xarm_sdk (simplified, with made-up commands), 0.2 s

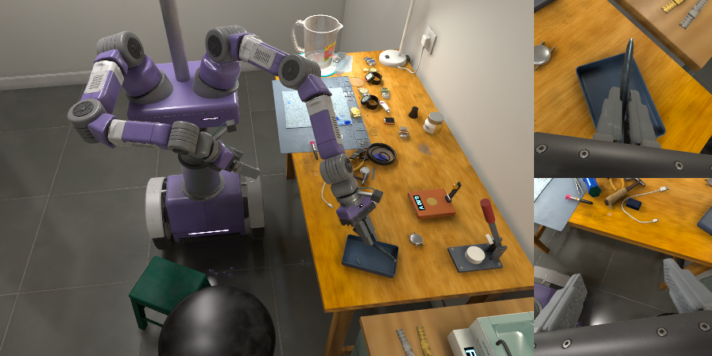R 450 195 197, -19 68 -71, 89 42 16, 94. L 668 518 83, 53 39 -75, 59 -81 0, 10. Camera 1274 181 1057, -66 6 -75, 11 99 -2
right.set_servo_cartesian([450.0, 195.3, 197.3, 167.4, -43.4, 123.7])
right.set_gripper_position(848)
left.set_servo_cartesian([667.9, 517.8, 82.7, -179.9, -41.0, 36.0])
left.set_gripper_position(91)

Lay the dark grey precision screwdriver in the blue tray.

right.set_servo_cartesian([450.0, 195.4, 197.3, 167.4, -43.3, 123.7])
left.set_servo_cartesian([667.6, 517.4, 60.7, -179.9, -41.1, 36.0])
left.set_gripper_position(3)
